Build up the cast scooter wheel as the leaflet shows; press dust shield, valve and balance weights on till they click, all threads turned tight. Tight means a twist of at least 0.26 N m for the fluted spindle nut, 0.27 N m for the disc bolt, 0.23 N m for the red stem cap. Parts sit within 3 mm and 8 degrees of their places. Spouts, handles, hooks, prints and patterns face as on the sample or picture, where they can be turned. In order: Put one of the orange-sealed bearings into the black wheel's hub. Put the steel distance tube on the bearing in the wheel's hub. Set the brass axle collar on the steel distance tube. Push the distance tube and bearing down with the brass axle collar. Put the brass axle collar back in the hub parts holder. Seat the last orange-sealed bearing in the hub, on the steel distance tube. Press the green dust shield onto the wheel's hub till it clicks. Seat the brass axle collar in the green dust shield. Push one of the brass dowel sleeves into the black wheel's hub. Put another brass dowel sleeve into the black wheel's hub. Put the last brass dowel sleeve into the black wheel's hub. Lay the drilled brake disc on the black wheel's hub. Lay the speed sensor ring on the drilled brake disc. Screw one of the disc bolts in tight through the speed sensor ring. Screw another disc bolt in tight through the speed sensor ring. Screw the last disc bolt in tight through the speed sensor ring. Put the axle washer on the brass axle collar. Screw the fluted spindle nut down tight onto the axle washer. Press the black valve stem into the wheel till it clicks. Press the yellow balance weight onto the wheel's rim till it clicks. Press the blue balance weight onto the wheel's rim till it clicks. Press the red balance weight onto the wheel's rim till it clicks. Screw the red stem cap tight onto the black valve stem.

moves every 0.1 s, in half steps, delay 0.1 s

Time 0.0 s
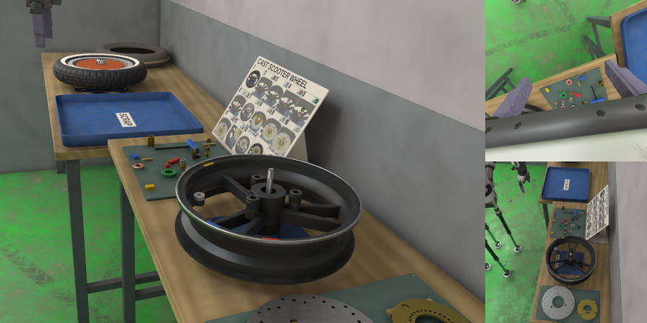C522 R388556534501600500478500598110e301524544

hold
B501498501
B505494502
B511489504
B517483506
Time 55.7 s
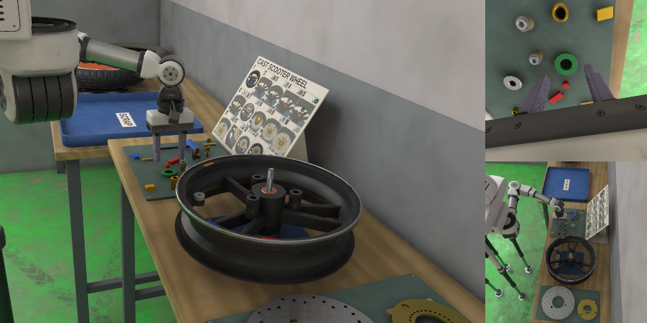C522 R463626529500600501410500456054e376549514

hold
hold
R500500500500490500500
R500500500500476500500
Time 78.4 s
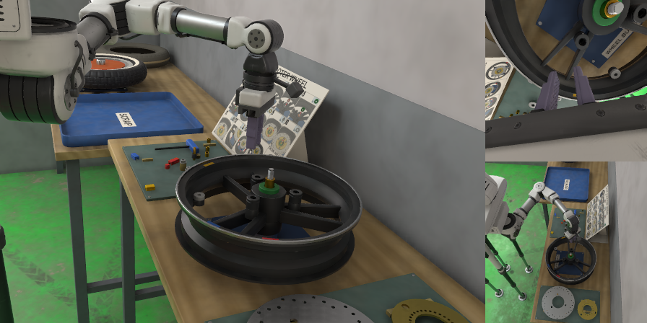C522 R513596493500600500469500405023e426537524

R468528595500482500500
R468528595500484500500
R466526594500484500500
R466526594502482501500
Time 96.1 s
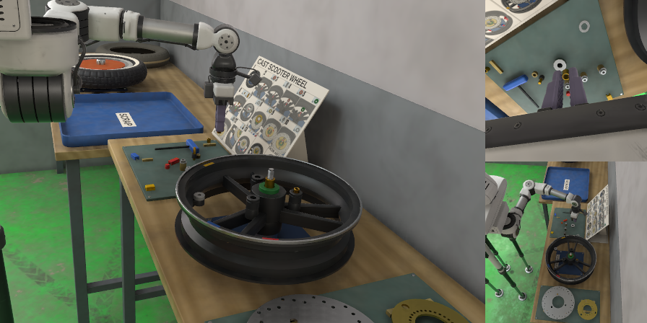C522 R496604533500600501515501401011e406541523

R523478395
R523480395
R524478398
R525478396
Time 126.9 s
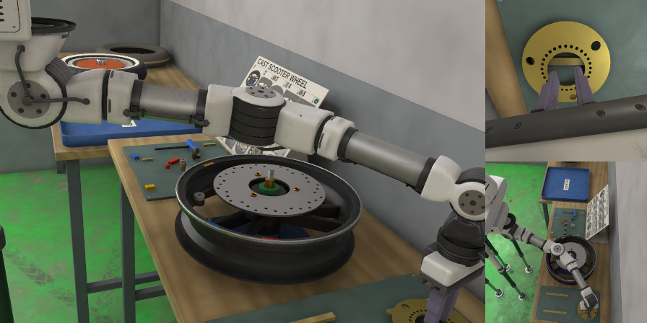C522 R590633397500600501419500442023e511564440

R500510500
hold
R500500500
hold
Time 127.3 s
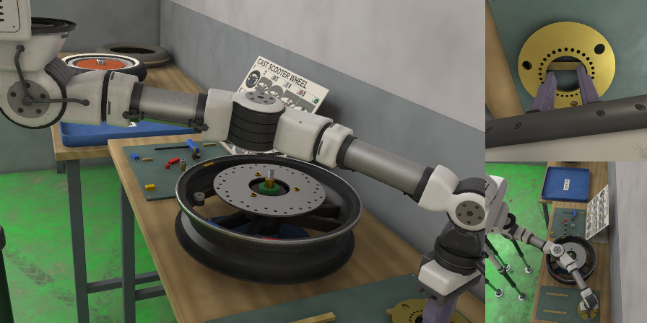C522 R590635397500600501419500442038e511565439

hold
hold
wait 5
R500488500
R498470499
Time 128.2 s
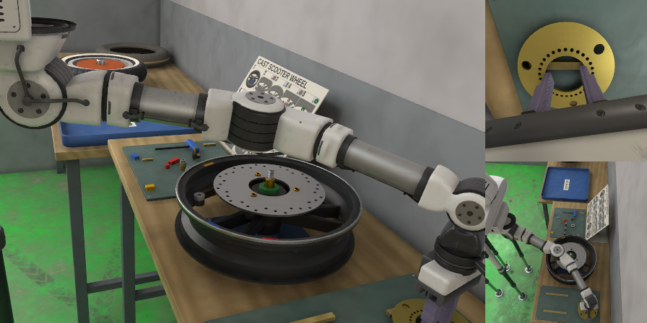C522 R590635397500600501419500442040e511564440

R496444505
R492424510
R481412521500502500500
R466410532
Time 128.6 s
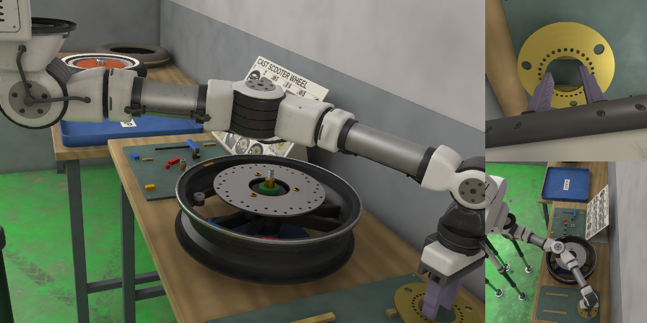C522 R589622399500600501419501442040e511556447

R454422549500504500500
R443438560499506502500
R434456567499506502500
R428468571499508502500
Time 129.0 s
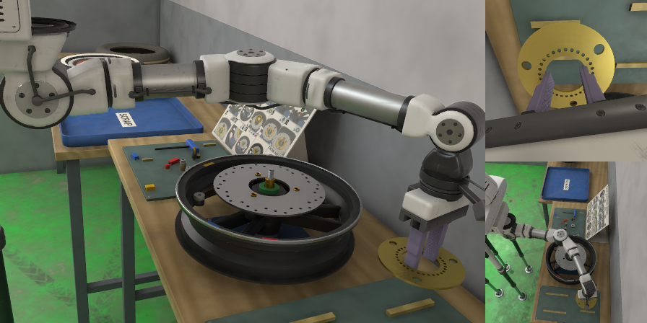C522 R578606409500600500417501445040e505548468

R427474573499508502500
R427476573500508500500
R427480573500506500500
R427480575499506502500
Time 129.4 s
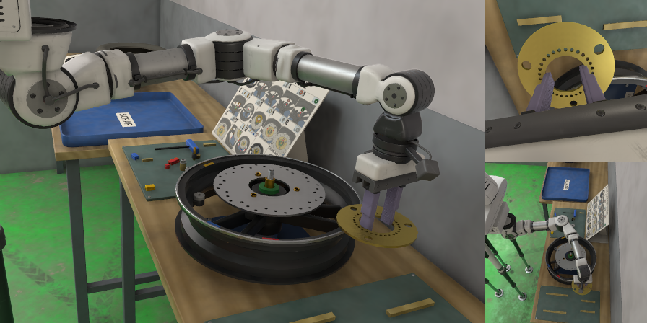C522 R562600425501600500413501450040e493544488

R427478575501508503500e434494578
R427478573501508503500
R427480573499508502500
R427478573499508502500
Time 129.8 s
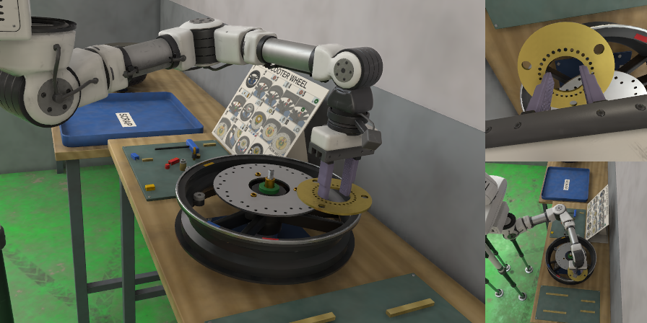C522 R546596441501600501411501455040e478542504

R427478575499506502500
R427480573499506502500
R433482569500506500500
R442488557500506500500
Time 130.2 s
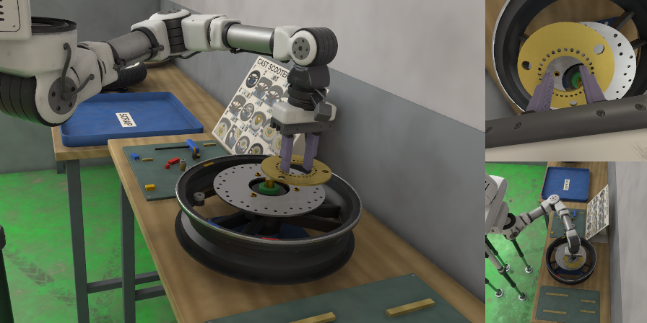C522 R530591457501600500409501459040e459541516

R462504537499504502500
R483518517499502502500
R496516505
hold
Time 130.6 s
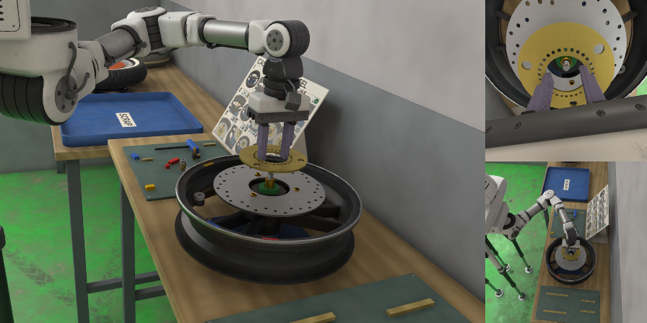C522 R523593463500600500408500462040e452542519

hold
hold
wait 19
R500510500
R500522500
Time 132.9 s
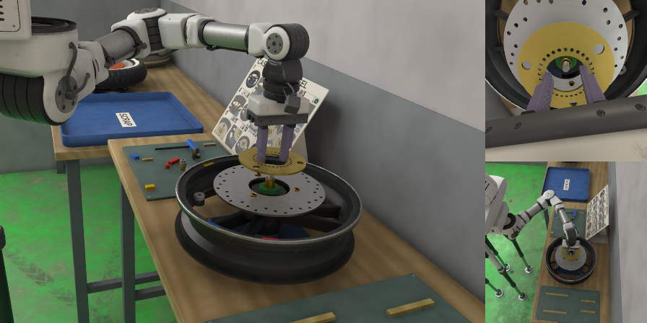C522 R524593463500600500408500462040e452543519

R500534500
R500542500
R500540500
R500532500
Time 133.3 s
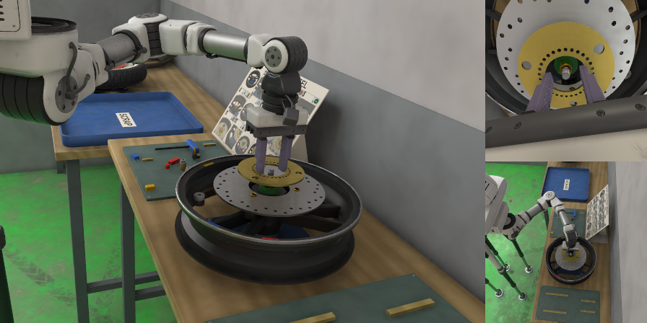C522 R524601463500600500408500462040e452547520

R500522500
R500516500
R500512500
R500508500
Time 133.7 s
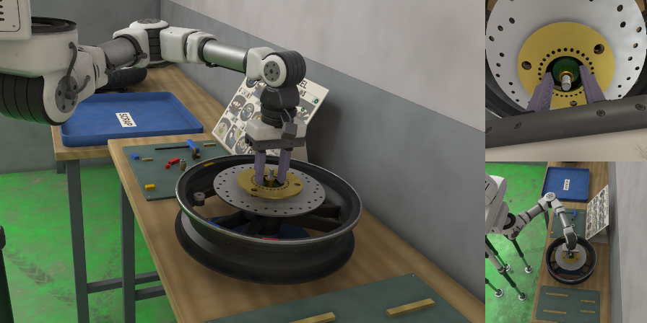C522 R524606463500600500408500462040e452549520

R500504500
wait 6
R500500500500500500491
hold
hold
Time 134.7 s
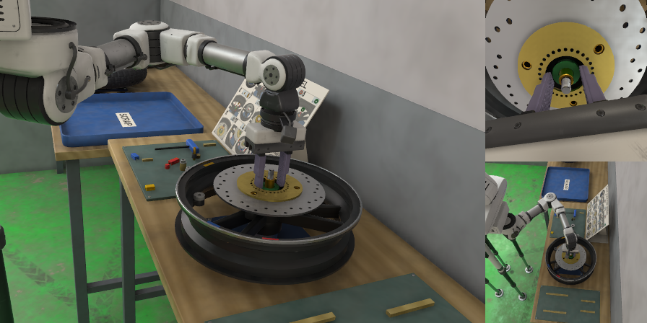C522 R524607463500600500408500462040e452549520

hold
hold
hold
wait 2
R500486500
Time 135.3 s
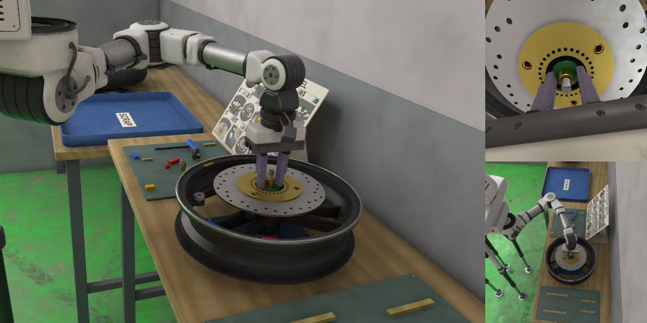C522 R524607463500600500408500462031e452549520

R500472500
R498456499
R497442501e499480497
R492434510500498500500
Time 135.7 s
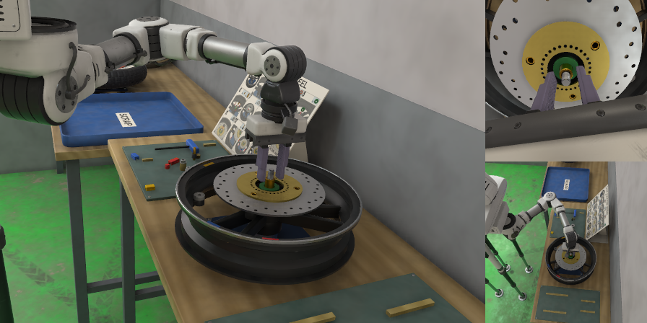C522 R523599463500600500408500462031e452545519

R485438522500494500493
R466472545500488500500
R447508567500482500500
R438524579500478500500
